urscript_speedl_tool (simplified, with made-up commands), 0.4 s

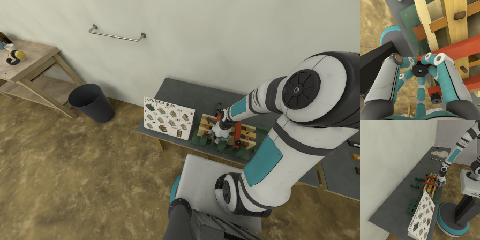R 243 743 310, 0 100 -1, 100 0 -8, 34, tips 0 -24 146, 21 -13 146, 20 16 146, -12 23 146, -25 -4 146. Base. Camera 949, 0 86 50, 100 0 0

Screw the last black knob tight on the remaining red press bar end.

speedl(in_tool([0.000, 0.000, 0.000, 0.00, 0.00, 0.00]), a=5)
rq_move(174)
set_thumb([0.000, -0.019, 0.001])
set_index([0.022, 0.005, 0.004])
set_middle([0.001, 0.030, 0.005])
set_ring([-0.016, 0.011, 0.002])
set_little([-0.012, -0.009, 0.004])
set_base([0.000, 0.000, 0.000])
